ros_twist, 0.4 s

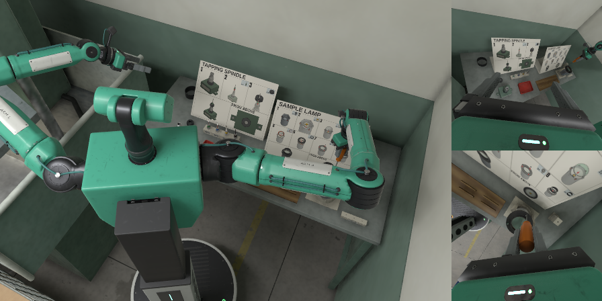R 246 -730 1088, -1 -1 -100, 28 -96 0, 25. L 562 43 1346, 23 -78 -58, -85 -45 27, 110. Base. Camera -562 -188 2283, 59 -5 -81, -9 -100 -1

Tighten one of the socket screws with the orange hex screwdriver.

right_twist: {linear: {x: 0.000, y: 0.003, z: 0.000}, angular: {x: 0.02, y: 0.01, z: 2.06}}
right_gripper: {position: 0.000}
left_twist: {linear: {x: 0.000, y: 0.000, z: 0.000}, angular: {x: 0.00, y: 0.00, z: 0.00}}
left_gripper: {position: 0.110}
cmd_vel: {linear: {x: 0.000, y: 0.000}, angular: {z: 0.000}}
